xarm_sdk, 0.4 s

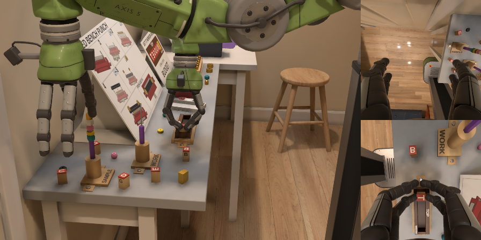R 346 -106 49, 1 25 -97, 100 -2 0, 1, tips 18 -11 142, 18 6 140, -18 16 146, -18 -15 146. L 508 287 219, 0 0 -100, 0 -100 0, 126, tips 18 74 147, 18 -74 147, -18 -74 147, -18 74 147. Base. Camera 275 968 542, 7 -91 -40, -100 -7 0
right.set_servo_cartesian([345.5, -105.7, 49.3, 179.9, -14.7, 88.7])
right.set_gripper_position(6)
right.move_thumb(18.4, -10.8, 141.6)
right.move_index(18.4, 6.1, 140.2)
right.move_middle(-18.4, 15.6, 145.8)
right.move_ring(-18.4, -15.4, 145.7)
left.set_servo_cartesian([508.1, 287.3, 219.2, 180.0, 0.0, 0.1])
left.set_gripper_position(850)
left.move_thumb(18.4, 74.0, 146.6)
left.move_index(18.4, -74.1, 146.5)
left.move_middle(-18.4, -74.1, 146.5)
left.move_ring(-18.4, 74.1, 146.5)
base.move(0.0, 0.0, 0.0)

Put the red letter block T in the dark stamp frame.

right.set_servo_cartesian([345.5, -104.0, 63.8, 179.9, -14.7, 88.7])
right.set_gripper_position(311)
right.move_thumb(18.4, -30.9, 145.9)
right.move_index(18.4, 31.1, 147.1)
right.move_middle(-18.4, 29.1, 147.2)
right.move_ring(-18.4, -29.3, 147.1)
left.set_servo_cartesian([508.3, 286.6, 254.2, 180.0, 0.0, 0.0])
base.move(0.1, -0.1, 0.0)
